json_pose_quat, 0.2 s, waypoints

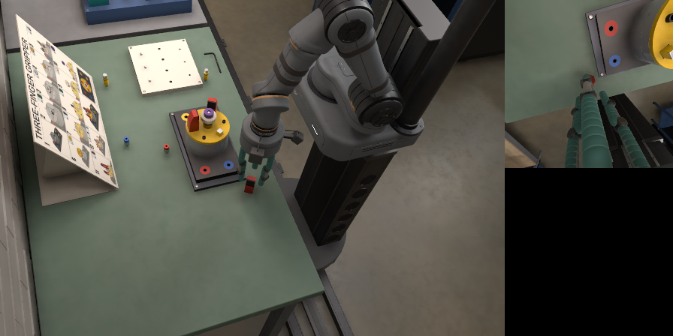R 319 124 84, 1 0 -100, 47 -88 0, 46. Base. Camera 680 738 1138, -29 -49 -82, -93 33 12
{"arm": {"position": [0.319, 0.124, 0.084], "rotation": [0.000, -0.971, -0.241, -0.003], "gripper": 0.046}, "base": [0.000, 0.000, 0.000]}

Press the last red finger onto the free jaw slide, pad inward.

{"arm": {"position": [0.320, 0.123, 0.086], "rotation": [-0.001, -0.970, -0.241, -0.003]}, "base": [0.000, 0.001, 0.000]}
